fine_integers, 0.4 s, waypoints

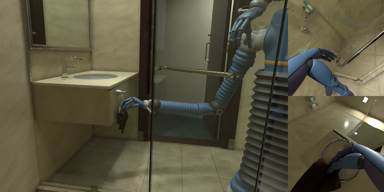R 684 -752 590, 82 -32 -48, 47 -11 87, 3, tips 14 27 145, 23 44 144, 6 45 142, -10 42 137. L 534 -44 1018, 0 0 -100, -100 0 0, 116, tips 15 27 139, 23 -111 142, 6 -111 142, -10 -112 137. Camera 1354 408 976, -57 -79 -21, -81 58 2
68403,-75248,59016,17261,12728,6768,260,1425,2719,14454,2348,4430,14364,583,4529,14218,-1022,4172,13744,53380,-4415,101761,22227,-22193,-42,11620,1517,2681,13882,2302,-11085,14219,602,-11087,14208,-1048,-11157,13744

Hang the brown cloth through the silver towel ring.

67585,-74337,58952,17246,12735,6777,0,1570,4674,14335,1946,3218,13739,596,4010,13985,-1022,4226,13742,53382,-4426,101749,22227,-22194,-22,11620,1517,2681,13882,2302,-11085,14219,602,-11087,14208,-1048,-11157,13744
